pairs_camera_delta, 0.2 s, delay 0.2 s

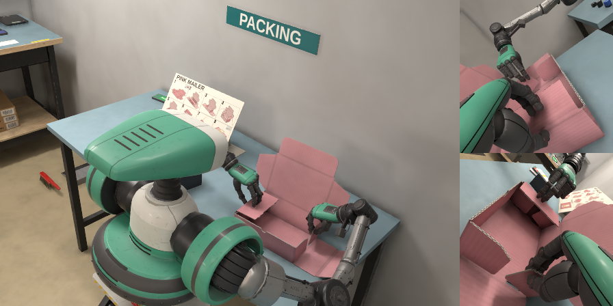R 285 261 1458, -16 69 71, -76 -54 36, 0, tips 15 39 123, 24 51 125, 6 53 124, -10 40 62, -21 39 56. L 69 172 1534, 23 91 34, -76 -6 65, 30, tips 15 -26 124, 24 -71 125, 6 -70 125, -10 -42 59, -22 -41 53. Base. Camera 1911, 6 -84 -54

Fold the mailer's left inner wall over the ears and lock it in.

R: position x=-7 y=+18 z=-1 rotation rx=+3.2 ry=+2.1 rz=-1.8 thumb thumb_x=+4 thumb_y=+24 thumb_z=-11 index index_x=-4 index_y=-14 index_z=-6 middle middle_x=-1 middle_y=-10 middle_z=-5 ring ring_x=+0 ring_y=+0 ring_z=-4 little little_x=+0 little_y=+0 little_z=-2 | L: position x=+0 y=+6 z=+3 rotation rx=+0.2 ry=-0.2 rz=+0.6 grip=-3 thumb thumb_x=+0 thumb_y=-1 thumb_z=+0 index index_x=+0 index_y=+2 index_z=+0 middle middle_x=+0 middle_y=+1 middle_z=+0 ring ring_x=+0 ring_y=+1 ring_z=+3 little little_x=+1 little_y=+1 little_z=+3 | base forward=+0 left=+0 turn_left=+0.0
